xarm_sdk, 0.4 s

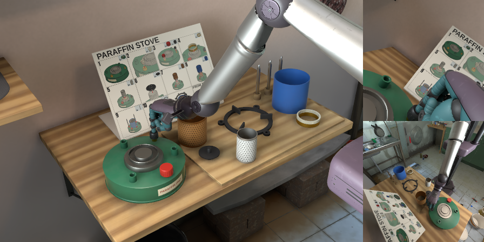R 688 286 103, 32 18 -93, 91 22 35, 0, tips 21 44 81, 17 47 124, 6 44 75, -10 40 66, -22 38 60. Base. Camera -318 747 868, 73 -40 -56, -51 -86 -4
arm.set_servo_cartesian([688.3, 286.3, 102.9, 159.3, -5.7, 105.6])
arm.set_gripper_position(0)
arm.move_thumb(21.1, 44.1, 80.5)
arm.move_index(17.4, 46.7, 124.1)
arm.move_middle(6.1, 43.8, 74.8)
arm.move_ring(-10.1, 39.8, 66.2)
arm.move_little(-22.0, 38.5, 59.6)
base.move(0.0, 0.0, 0.0)

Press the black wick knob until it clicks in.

arm.set_servo_cartesian([675.1, 252.1, 134.0, 162.0, -8.8, 98.6])
arm.move_thumb(21.2, 44.2, 80.6)
arm.move_index(16.4, 49.4, 124.9)
arm.move_middle(6.4, 43.6, 75.4)
arm.move_ring(-10.1, 39.8, 66.0)
arm.move_little(-21.9, 38.5, 59.6)
base.move(0.1, 0.1, 0.0)
